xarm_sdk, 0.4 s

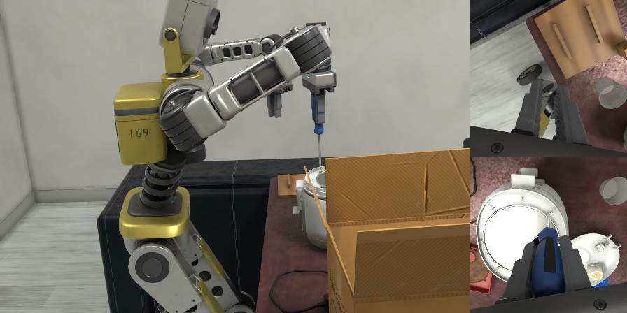R 374 47 322, -1 -3 -100, -17 98 -3, 24. L 290 390 243, -1 0 -100, 69 -73 0, 15. Base. Camera 128 -1618 817, 1 94 -33, 100 -4 -7
right.set_servo_cartesian([374.2, 46.7, 321.7, -178.1, -0.6, -170.2])
right.set_gripper_position(185)
left.set_servo_cartesian([289.9, 390.5, 243.2, -179.8, 0.3, 43.5])
left.set_gripper_position(112)
base.move(0.0, 0.0, 0.0)

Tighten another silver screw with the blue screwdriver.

right.set_servo_cartesian([375.4, 47.8, 315.6, -178.0, -0.3, -188.2])
right.set_gripper_position(0)
left.set_servo_cartesian([290.3, 390.5, 242.9, -179.8, 0.3, 43.5])
